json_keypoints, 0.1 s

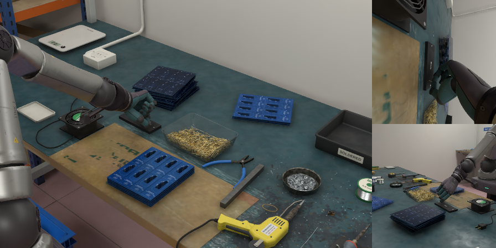R 626 199 19, 45 -46 -77, 71 70 0, 0, tips 18 41 106, 20 51 107, 6 43 68, -10 41 61, -21 40 55. Base. Camera -263 -746 821, 63 57 -53, 67 -74 -1
{"arm": {"points": [572.3, 254.1, 110.8, 619.1, 192.4, 18.6, 633.3, 206.4, 18.6], "thumb": [17.8, 40.9, 105.9], "index": [19.9, 51.0, 107.0], "middle": [6.3, 43.4, 68.2], "ring": [-9.6, 40.8, 60.8], "little": [-21.0, 40.0, 54.9]}, "base": [0.0, 0.0, 0.000]}

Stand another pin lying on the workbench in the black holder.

{"arm": {"points": [572.5, 253.6, 109.9, 619.3, 191.8, 17.7, 633.5, 205.9, 17.7], "thumb": [18.4, 44.1, 104.0], "index": [20.3, 47.8, 105.3], "middle": [6.3, 43.4, 68.1], "ring": [-9.8, 41.2, 60.9], "little": [-21.0, 40.0, 55.5]}, "base": [0.0, 0.1, 0.000]}
